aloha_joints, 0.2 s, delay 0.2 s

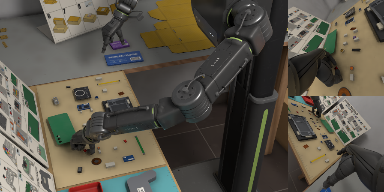R joints 70 87 -96 135 44 -43 45, 394 -269 133, 0 0 -100, 93 37 0, 61, tips 13 -11 103, 13 89 104, 5 37 62, -9 34 56, -18 32 50. L joints 63 32 -90 60 102 -35 -42, 604 145 2, 0 0 -100, -56 83 0, 7, tips 14 -25 90, 15 -54 92, 5 -37 62, -8 -34 56, -17 -33 50. Torso joints 818. Base. Camera 749 1248 1084, -24 -75 -61, -95 31 0
[1.108, 0.555, -1.575, 1.056, 1.788, -0.606, -0.732, 0.09, 0.014, -0.025, 0.090, 0.015, -0.054, 0.092, 0.005, -0.037, 0.062, -0.008, -0.034, 0.056, -0.017, -0.033, 0.050, 1.219, 1.510, -1.672, 2.361, 0.760, -0.752, 0.782, 0.76, 0.013, -0.011, 0.103, 0.013, 0.089, 0.104, 0.005, 0.037, 0.062, -0.009, 0.034, 0.056, -0.018, 0.032, 0.050, 0.818, 0.000, 0.000, 0.000]

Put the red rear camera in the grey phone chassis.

[1.108, 0.555, -1.576, 1.056, 1.788, -0.606, -0.731, 0.00, 0.014, -0.029, 0.090, 0.016, -0.044, 0.091, 0.005, -0.037, 0.063, -0.009, -0.034, 0.055, -0.018, -0.033, 0.050, 1.219, 1.510, -1.672, 2.361, 0.760, -0.752, 0.782, 0.75, 0.013, -0.010, 0.103, 0.012, 0.089, 0.104, 0.006, 0.037, 0.063, -0.009, 0.034, 0.056, -0.018, 0.032, 0.051, 0.818, 0.000, 0.000, 0.000]
